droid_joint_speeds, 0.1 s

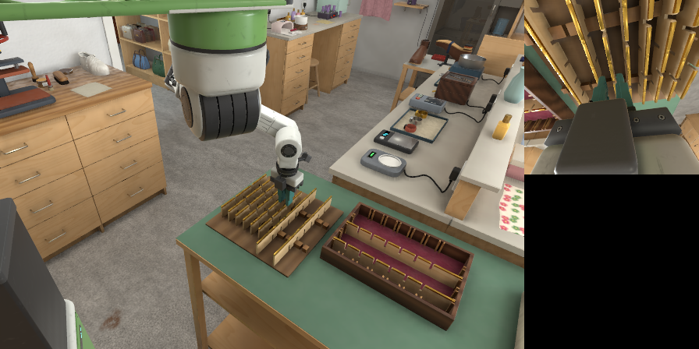R joints -88 80 124 107 -64 -59 126, 627 216 910, 8 4 -100, -43 90 0, 18. Torso joints 590. Base. Camera 151 -481 1616, 39 71 -59, 89 -45 4

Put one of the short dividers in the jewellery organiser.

[0.05, -0.15, 0.08, -0.23, 0.03, 0.09, 0.10, 0.81, 0.000, 0.000, 0.000, 0.00]
